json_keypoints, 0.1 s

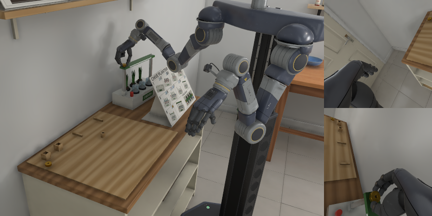R 256 -694 275, 0 0 -100, 97 -24 0, 18, tips 14 31 123, 24 64 125, 6 63 124, -10 40 61, -21 39 55. L 428 146 325, 0 0 -100, -100 0 0, 96, tips 15 12 123, 21 -106 124, 4 -106 125, -13 -107 122, -28 -104 102. Base. Camera 1089 778 835, -54 -71 -45, -81 59 5
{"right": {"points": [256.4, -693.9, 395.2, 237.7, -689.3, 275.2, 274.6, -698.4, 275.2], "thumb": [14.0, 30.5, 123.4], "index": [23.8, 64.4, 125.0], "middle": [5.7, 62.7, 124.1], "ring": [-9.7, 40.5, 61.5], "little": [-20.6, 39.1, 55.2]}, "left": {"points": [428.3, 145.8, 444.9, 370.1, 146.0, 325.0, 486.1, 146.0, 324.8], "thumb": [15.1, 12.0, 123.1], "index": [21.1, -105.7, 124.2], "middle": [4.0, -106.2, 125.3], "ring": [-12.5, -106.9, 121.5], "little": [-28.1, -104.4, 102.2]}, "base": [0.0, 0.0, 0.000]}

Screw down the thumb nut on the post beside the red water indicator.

{"right": {"points": [258.3, -694.2, 395.4, 249.1, -686.8, 275.5, 266.8, -701.4, 275.4], "thumb": [17.9, 48.5, 117.9], "index": [21.8, 53.3, 122.0], "middle": [5.8, 54.7, 121.1], "ring": [-9.8, 40.5, 59.9], "little": [-20.3, 39.0, 54.0]}, "left": {"points": [428.9, 145.8, 444.7, 370.7, 145.9, 324.8, 486.7, 145.9, 324.6]}, "base": [0.1, 0.0, 0.000]}
